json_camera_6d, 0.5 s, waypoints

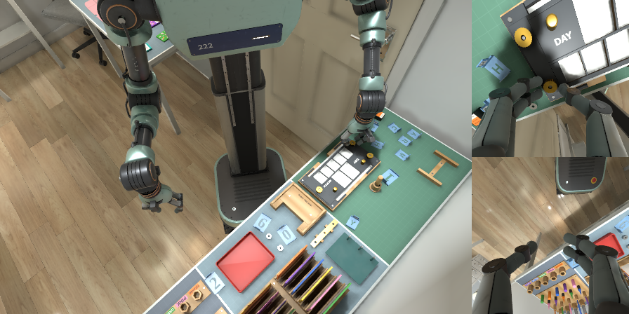R -213 158 935, 10 49 87, 99 -15 -2, 41, tips 0 -30 145, 12 28 147, -12 28 147. L 451 -61 1162, 10 49 87, -97 25 -3, 25, tips 0 22 146, 12 -20 146, -12 -20 146. Base. Camera 1069, -10 -49 -87
{"right": {"position": [-0.213, 0.158, 0.935], "rotation": [-0.119, -0.859, 0.498, 0.988, -0.151, -0.024], "gripper": 0.041, "thumb": [0.000, -0.030, 0.145], "index": [0.012, 0.028, 0.147], "middle": [-0.012, 0.028, 0.147]}, "left": {"position": [0.451, -0.061, 1.162], "rotation": [0.227, 0.837, -0.497, -0.969, 0.247, -0.027], "gripper": 0.025, "thumb": [0.000, 0.022, 0.146], "index": [0.012, -0.020, 0.146], "middle": [-0.012, -0.020, 0.146]}, "base": [0.000, 0.000, 0.000]}

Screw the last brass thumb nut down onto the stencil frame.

{"right": {"position": [-0.213, 0.158, 0.935], "rotation": [-0.119, -0.859, 0.498, 0.988, -0.151, -0.024], "gripper": 0.041, "thumb": [0.000, -0.029, 0.146], "index": [0.012, 0.029, 0.147], "middle": [-0.012, 0.029, 0.147]}, "left": {"position": [0.451, -0.058, 1.167], "rotation": [0.109, 0.861, -0.497, -0.989, 0.144, 0.032], "gripper": 0.015, "thumb": [0.000, 0.019, 0.145], "index": [0.012, -0.014, 0.146], "middle": [-0.012, -0.013, 0.146]}, "base": [0.000, 0.000, 0.000]}
